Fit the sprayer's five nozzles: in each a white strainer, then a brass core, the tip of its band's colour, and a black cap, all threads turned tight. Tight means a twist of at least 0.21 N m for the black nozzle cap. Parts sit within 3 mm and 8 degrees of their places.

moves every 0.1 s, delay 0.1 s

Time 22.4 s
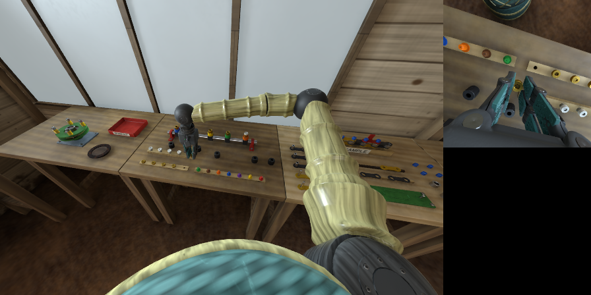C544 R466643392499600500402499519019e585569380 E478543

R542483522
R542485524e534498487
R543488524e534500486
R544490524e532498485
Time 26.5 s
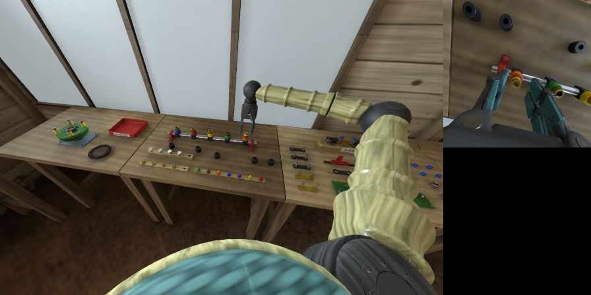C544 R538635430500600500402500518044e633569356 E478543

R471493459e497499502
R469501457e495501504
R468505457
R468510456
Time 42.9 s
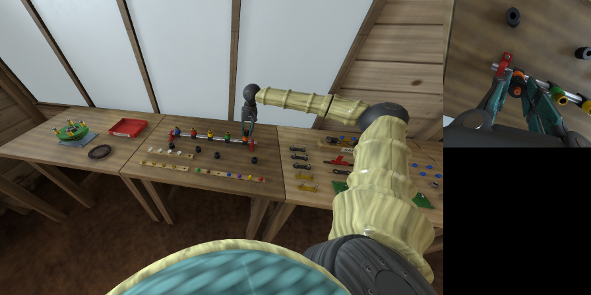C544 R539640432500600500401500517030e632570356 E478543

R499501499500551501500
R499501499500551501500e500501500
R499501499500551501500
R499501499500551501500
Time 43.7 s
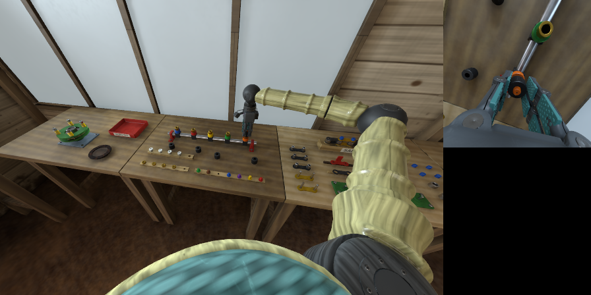C544 R539641432501600500511500599030e632572356 E478543

R498501499500551501500
R499501499500551501500e501501499
R499501500500550501500
R499501500500550501500
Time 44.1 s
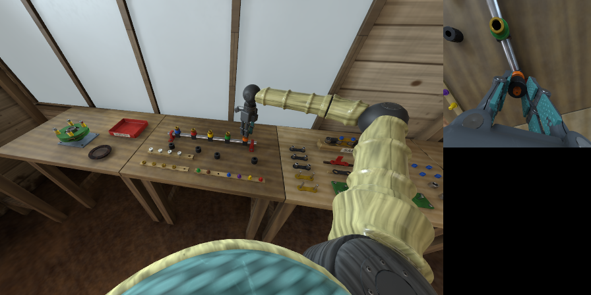C544 R539641432500600500577500564030e632570357 E478543

R499501500500551501500e500501500
R499501500500551501500
R499501500500551501500
R499501500500551501500e500501500
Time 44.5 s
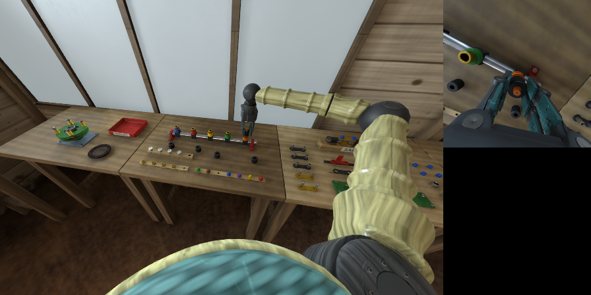C544 R539640432501600500600499493030e632569357 E478543

R499501500500551501500
R499501500500550501500
R499501500500550501500e502503499
R499501500500551501500
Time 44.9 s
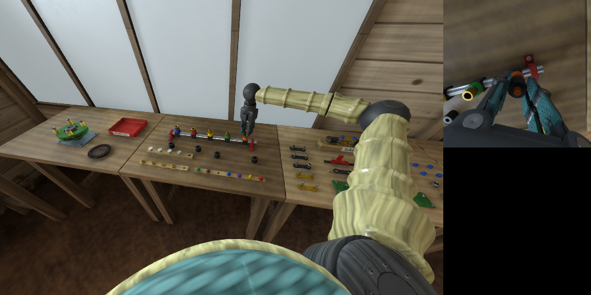C544 R539639432501600500568499426030e632569357 E478543

R499501499500551501500
R499501499500550501500
R499501499500544500500
R499501499500535500514e500502500
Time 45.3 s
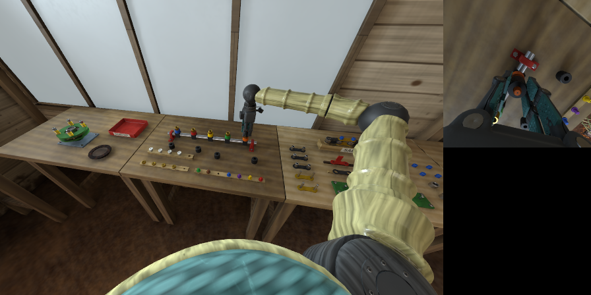C544 R539641432500600500498500400030e632570357 E478543

hold
R500500500501495500500
R500499500501474500500
R500499499500459500500
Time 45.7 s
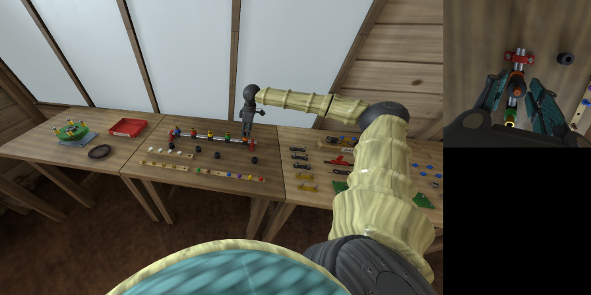C544 R539641432500600500473500404044e632570356 E478543

R499499499500451500500
R499499500500449500500e499503501
R500499500500449500500
R500500500501450500500
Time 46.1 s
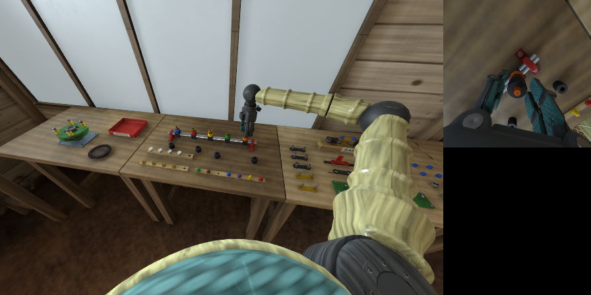C544 R539641432500600500540500409044e632570356 E478543

R500500499501450500500
R499499499500449499500e499502501
R499499500500449499500
R499500500500449500500
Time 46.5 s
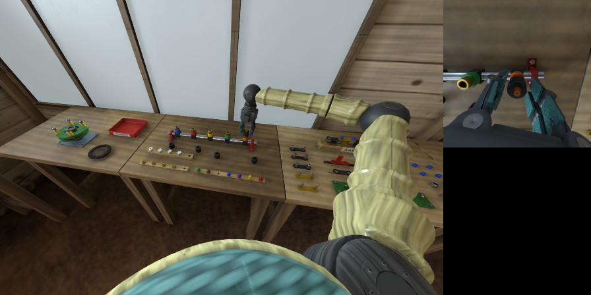C544 R539641432500600500593500462044e632570357 E478543

R500500499500449500500
R500499499501450500500e500502500
R499499500501450500500
R499500500500449500500
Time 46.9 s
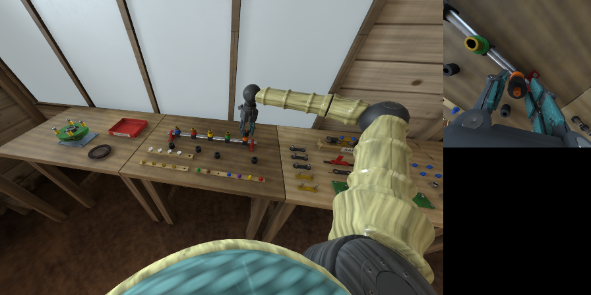C544 R539641432500600500593500537044e632570356 E478543

R499500499500449500500
R500499499500449500500e500502500
R500499499500449500500
R500499500501450500500
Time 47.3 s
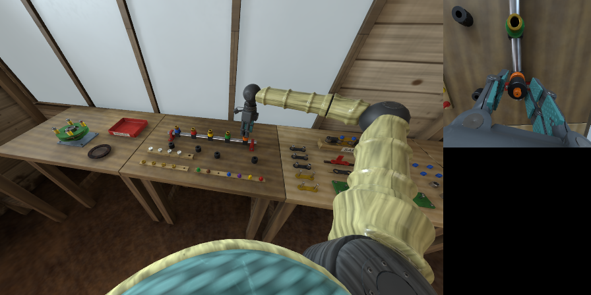C544 R539640432500600500540500592044e632570356 E478543

R499499500501450500500
R499499499500449499500e499501501
R499499499500449499500
R499500500500449500500
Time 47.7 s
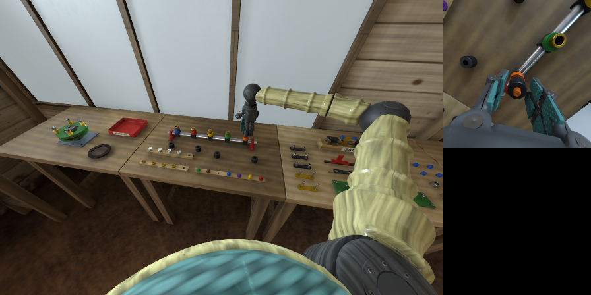C544 R539640432500600500465500594044e632570356 E478543

R500500500500449500500e500502500
R500499500501455500500
R500500499501465500500
R499500499500477500500
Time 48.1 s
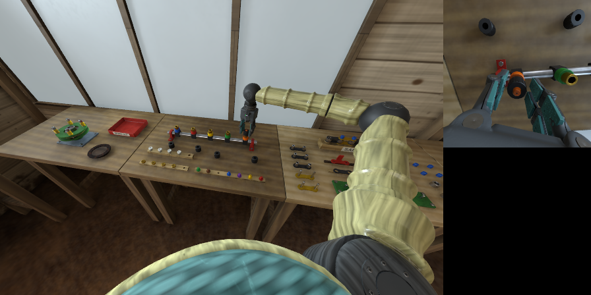C544 R539640432500600500411500546044e632570356 E478543

hold
R499499500500498499500
hold
hold
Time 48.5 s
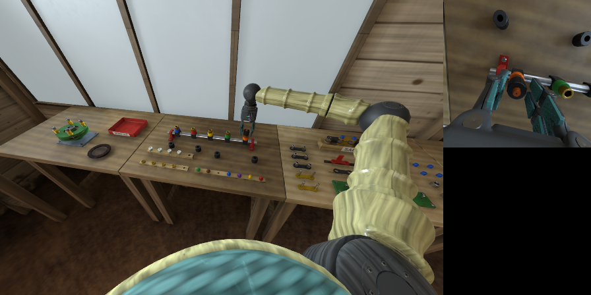C544 R539640432500600500404500527044e632570356 E478543

R500499499500510500480
R499499499500521501500
R499499500500534501500
R499500500500545500500
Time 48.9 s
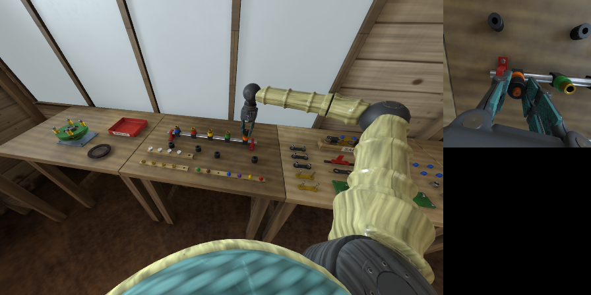C544 R539640432500600500409500541030e632569356 E478543

R499500500500550500500e500500500
R500500500500550500500
R500500500500550500500
R500500499500550500500e500501500
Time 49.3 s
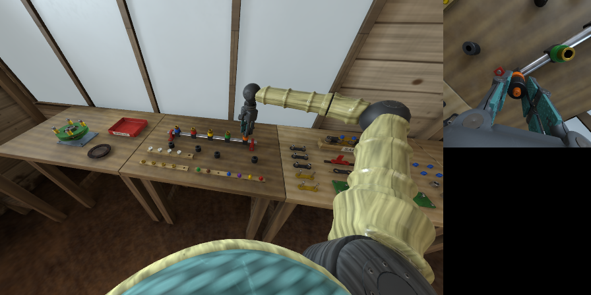C544 R539640432500600500458500591030e632569356 E478543

R500500499500550500500
R500500499500550501500
R499500499500551501500e500500500
R499500499500551500500
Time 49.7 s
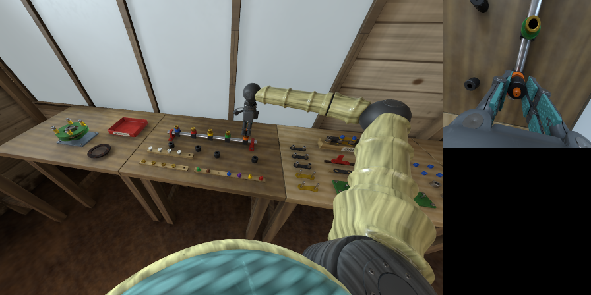C544 R539639432500600500532500595030e632568356 E478543

R499500499499550500500
R499500499499550501500e500501500
R499500499500550501500
R499500499500550501500
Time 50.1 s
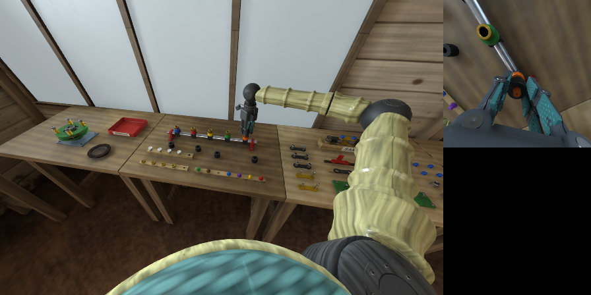C544 R539639432500600500589500546030e632568356 E478543

R499500499499550501500e500500500
R499500499499550501500
R499500499500550501500e502503499
R499500499500551501500
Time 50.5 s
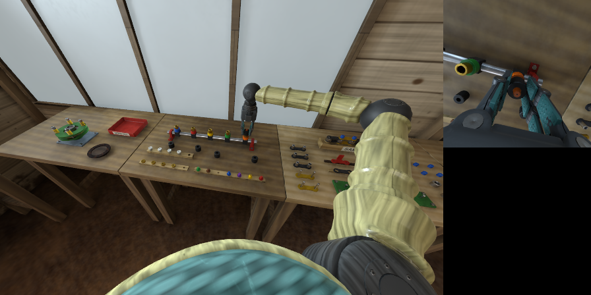C544 R539639432501600500596499473030e632567356 E478543

R499500499500551501500
R499500499500550501500
R499500499500550501500
R499500499500549501500e500502500
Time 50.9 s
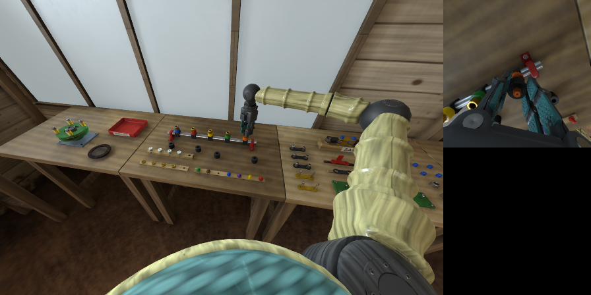C544 R539640432501600500550499414030e632568357 E478543

R498500499500541501500
R498500499500529501514
R498500499500507501500
R499499500501486500500
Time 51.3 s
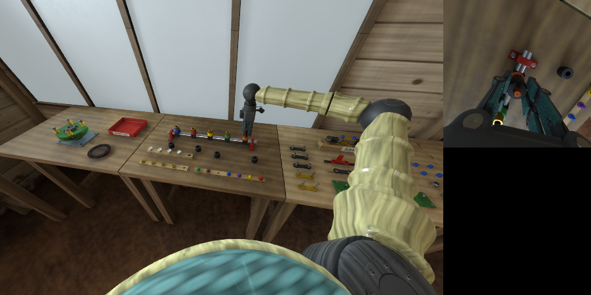C544 R539640432500600500492500400035e632568357 E478543

R500499500501467500500
R500499499500454500500e502504499
R500499499500449500500
R500500500500448500500
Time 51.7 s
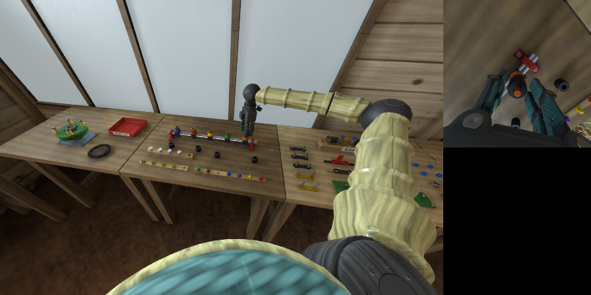C544 R539640432500600500535500406044e632569356 E478543

R499500500500448500500
R499499500501448500500
R499499499501448500500e500503500
R500499499500449500500
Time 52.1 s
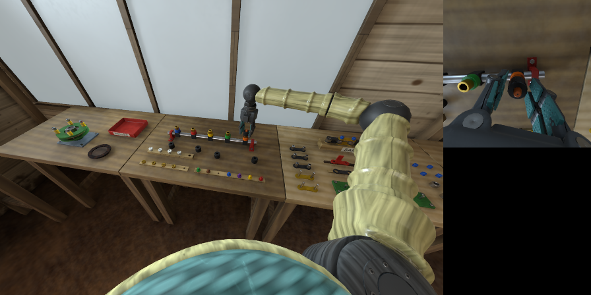C544 R539641432500600500591500458044e632569356 E478543

R500500500500449499500
R499499500501448499500
R499499499500448500500e499502501
R500499499500448500500
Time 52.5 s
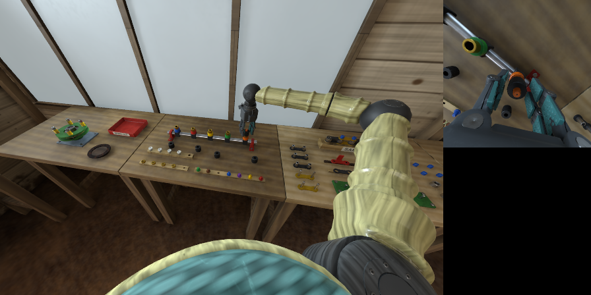C544 R539640432500600500594500535044e632568356 E478543

R500500500500448500500
R499500500500448500500
R499499499500448500500e499503501
R499499499501448500500
